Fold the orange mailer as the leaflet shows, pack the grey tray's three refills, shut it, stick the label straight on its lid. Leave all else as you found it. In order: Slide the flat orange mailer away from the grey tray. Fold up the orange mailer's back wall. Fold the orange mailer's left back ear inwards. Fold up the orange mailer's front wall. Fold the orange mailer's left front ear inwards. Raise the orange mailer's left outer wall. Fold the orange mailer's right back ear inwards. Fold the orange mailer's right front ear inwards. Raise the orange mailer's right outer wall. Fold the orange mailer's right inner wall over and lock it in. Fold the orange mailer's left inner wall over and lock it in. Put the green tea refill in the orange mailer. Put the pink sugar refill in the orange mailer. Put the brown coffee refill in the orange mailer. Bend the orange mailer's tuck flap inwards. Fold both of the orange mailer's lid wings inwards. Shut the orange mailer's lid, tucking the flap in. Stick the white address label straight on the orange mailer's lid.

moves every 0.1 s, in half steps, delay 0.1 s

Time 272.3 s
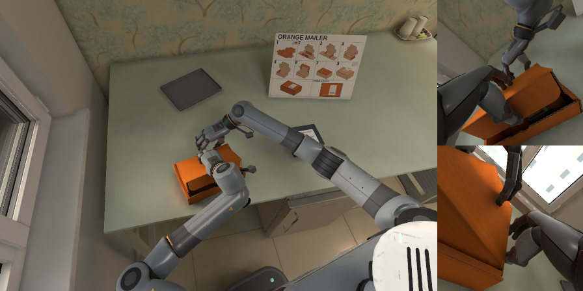C557 R489722389475596491410474465040t517519623i526575625m506575625r485575621e587677346 L496710359494599513544514411070t517498624i527411625m506411624r484414621e452681261

R500500500 L497514506m500501501
hold
hold
Lt501496500m500501500
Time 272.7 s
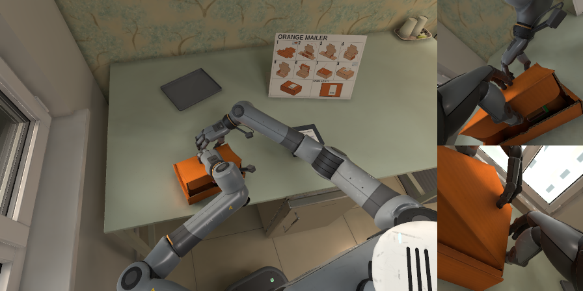C557 R489722389476597491410474465040t517519623i526575625m506575625r485575621e587677346 L496711360494599513543515411070t516497624i527412625m506410624r484414621e452681261

Lt501497500i500499500
L499510499500500500500t501499500i500498500
L500512497503500503500m500500501
L501514496506500503500t500500501i500498500
L500516494507498504500t500499500
Ri500499500 L500516494507498504500t501497501i500501500m500502500
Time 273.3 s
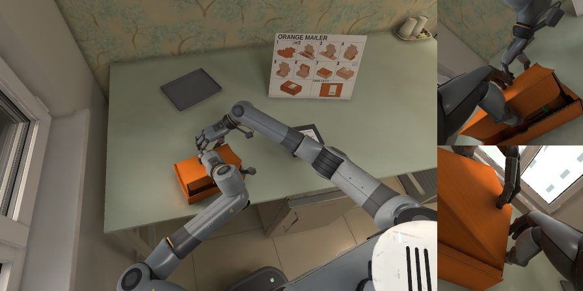C557 R489722389476596491410474465040t517519623i526575625m506575625r485575621e587677346 L496713359492598517543519412074t516500624i528409625m506409625r484414621e452682260

L501514496509500503500t501493500i500503500m500504499
L501512496506500503500
hold
L501506499500500500500m500504500r500502500
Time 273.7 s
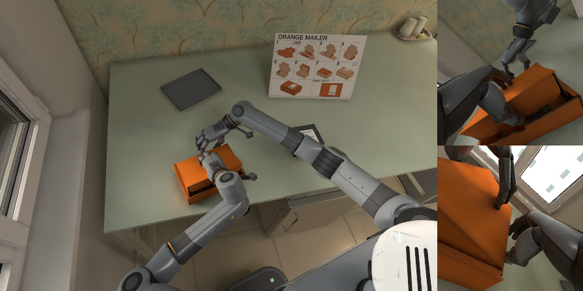C557 R489722389476597491410474465039t517519623i526574625m506575625r485575621e587677346 L496714359489597523542525413071t517497624i528410625m506409624r484414621e452684258

Lm500503500r500501500
Ri500501500
L500504497494500497500t500498500i500501500m500501500
L503502494487500493500t500499500i500501500m500501500r500501500
